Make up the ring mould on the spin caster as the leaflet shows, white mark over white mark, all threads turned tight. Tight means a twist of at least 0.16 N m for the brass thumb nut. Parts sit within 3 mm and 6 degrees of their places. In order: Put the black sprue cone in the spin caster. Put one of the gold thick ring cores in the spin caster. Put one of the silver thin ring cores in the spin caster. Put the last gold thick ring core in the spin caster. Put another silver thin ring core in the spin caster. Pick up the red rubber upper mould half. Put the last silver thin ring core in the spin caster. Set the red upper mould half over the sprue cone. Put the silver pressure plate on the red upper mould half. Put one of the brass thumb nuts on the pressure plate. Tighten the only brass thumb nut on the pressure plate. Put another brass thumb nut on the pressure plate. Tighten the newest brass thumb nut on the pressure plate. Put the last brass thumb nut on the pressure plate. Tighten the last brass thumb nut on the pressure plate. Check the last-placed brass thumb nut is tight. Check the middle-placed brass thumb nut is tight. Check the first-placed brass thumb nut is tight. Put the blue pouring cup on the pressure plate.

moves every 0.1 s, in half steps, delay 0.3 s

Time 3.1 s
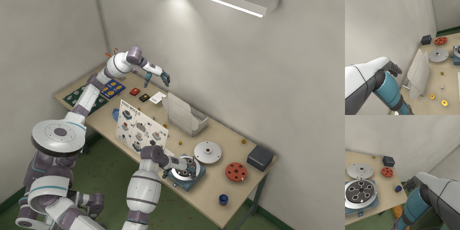C545 R499831473499600500600501507119t521486652i530630654m506630655e441819369 L465815634501600499400501493119t521514652i530370654m506370654e358835665

hold
R500496500 L500496500
R500488500e506510506 L500488500e506498499
R497478501e508512513 L498478499e509492497
R497470501e507502514 L498470499e509482497
R500460500e506490513 L498462499e510476495
R500454500e505484515 L497452501e516472494
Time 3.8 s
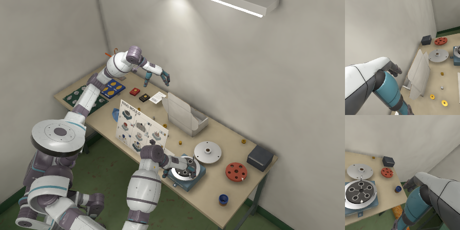C545 R499828474500600500600500507119t521486652i530630654m506630655e442820371 L465812634501600499400501493119t521514652i530370654m506370654e359834664

R500444500e505476515 L500444500e519466493
R500450500e503476514 L500448500501500498500e516466494
R500454500e502472511 L500452500e510466495
R500458500499500497500e499474509 L500460500e508468495
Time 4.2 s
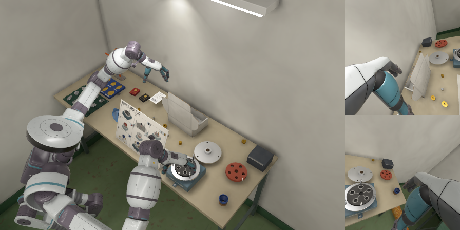C545 R499818473500600500600500507119t521486652i530630654m506630655e443817374 L465802634501600499400501493119t521514652i530370654m506370654e363828663

R500460500e500474507 L500460500e508466495
R500460500500500500500e500472507 L500462500e508468495
R500462500e500472507 L500462500e508468495
R500462500e500472507 L501462498e505466496
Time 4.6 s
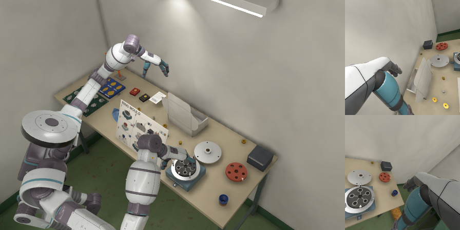C545 R499807473501600500600499507119t521486652i530630654m506630655e443811376 L465791634502600500400502493119t521514652i530370654m506370654e365820662

R500466500e498474506 L500464500e502466497
R500460500e498470506 L500460500e502464497
R500458500e498468506 L500460500e502464497
R499460502e498470506 L500460500e502466497
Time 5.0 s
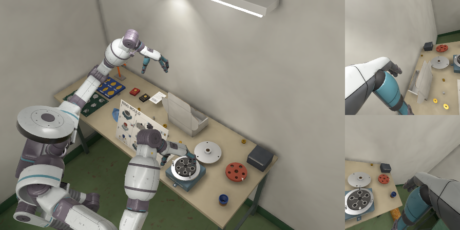C545 R499800473500600500600500507119t521486652i530630654m506630655e443805378 L465784634502600500400502493119t521514652i530370654m506370654e366813661

R499464502e497470505 L500462500e502466497
R500458500e496468507 L500458500e502464497
R498456499e496466507 L498458499e499460497
R500460500e494466506 L498460499e497462498
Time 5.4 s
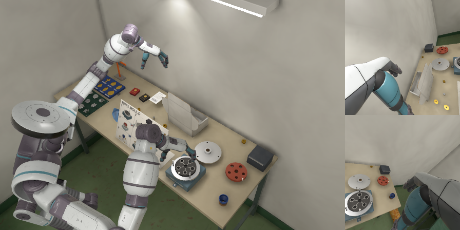C545 R499792474500600500600500507119t521486652i530630654m506630655e442798379 L465776634502600500400502493119t521514652i530370654m506370654e366805660

R500462500e494468506 L497458501e498462496
R500458500499500497500e491466506 L499458502e498460496
R500456500e490464508 L500456500e498458496
R500458500e490464508 L501460498e496458495
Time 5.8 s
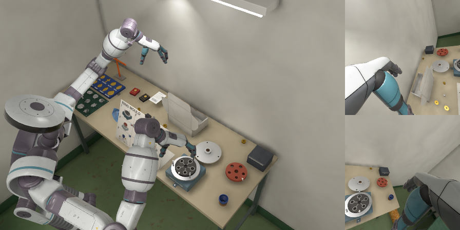C545 R499782473500600500600500507119t521486652i530630654m506630655e441791381 L465767634502600500400502493119t521514652i530370654m506370654e367797659

R500460500e489468510 L500462500e496460495
R500470500e487474508 L502468501e492464495
R502480501499500502500e483476508 L503476502e487464494
R504492500501500503500e489492510 L504490500e492478495
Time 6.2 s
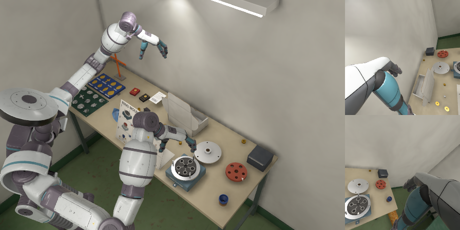C545 R499773473501600500600499507119t521486652i530630654m506630655e439783382 L465758634502600500400502493119t521514652i530370654m506370654e366788658

R503502502e496508509 L504502500499500502500e500494496
R502512501e503516507
R503498499 L503498499
hold
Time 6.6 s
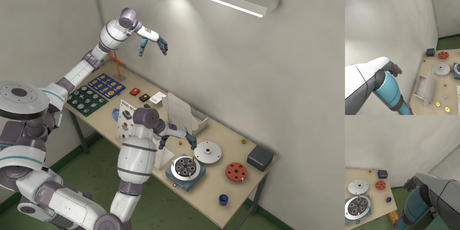C545 R499772474499600500600501508119t521486652i530630654m506630655e437782384 L465756634500600499400500493119t521514652i530370654m506370654e364783657

hold
hold
B504499500
B514498500
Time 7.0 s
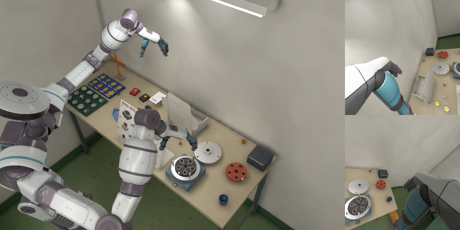C545 R499772473500600500600500507119t521486652i530630654m506630655e437782385 L465756634501600499400501493119t521514652i530370654m506370654e365784657

B526496500
B537494500
B547492500
B555491501
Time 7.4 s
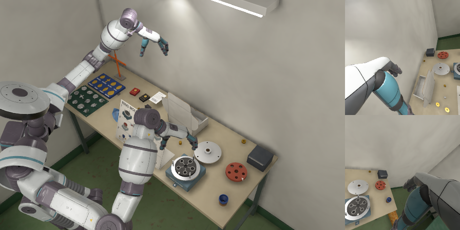C545 R503770473501600500600499507119t521486652i530630654m506630655e443782384 L469755634502600499400501493119t521514652i530370654m506370654e370784657

B560490501
B563489500
B564489500
B564490500
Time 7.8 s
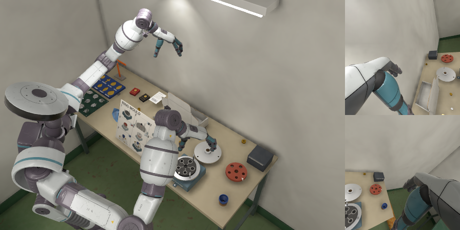C545 R528772471500600500600500508119t521486652i530630654m506630655e466782382 L494755632501600499400501493119t521514652i530370654m506370654e393784655

B561490501
B556491501
B548492500
B539493500
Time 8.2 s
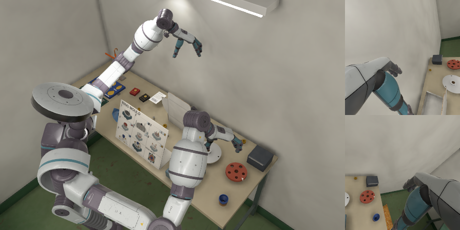C545 R556772469500600500600500508119t521486652i530630654m506630655e494782380 L522756629501600499400501493119t521514652i530370654m506370654e421784652

B529495500
B518497500
hold
hold
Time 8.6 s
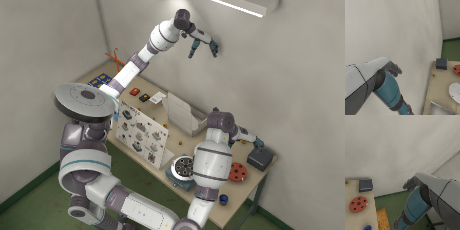C545 R575772467499600500600501508119t521486652i530630654m506630655e512782378 L540756628500600499400500492119t521514652i530370654m506370654e439784651

hold
hold
hold
hold
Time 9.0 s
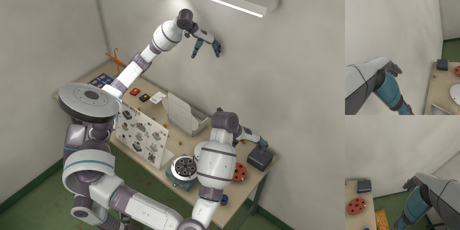C545 R575771467500600500600500508119t521486652i530630654m506630655e513782378 L540755628501600499400501492119t521514652i530370654m506370654e440784651

hold
hold
hold
hold
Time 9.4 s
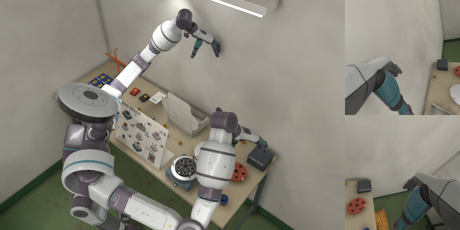C545 R576772467500600500600500508119t521486652i530630654m506630655e513782378 L541756628501600499400501493119t521514652i530370654m506370654e440784651

hold
Li499500500m500510500
Li496500500m500536493
Li493500499m501563468
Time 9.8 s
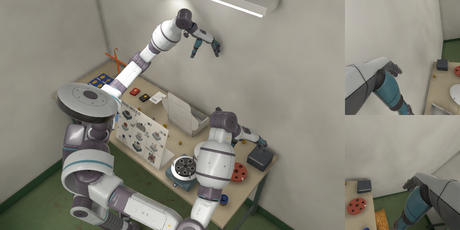C545 R575771467500600500600500508119t521486652i530630654m506630655e513782378 L541755628501600499400501492119t521514652i530370654m506370654e440784651

Li493500499m502557448
Lm503533451
hold
Lm501503489
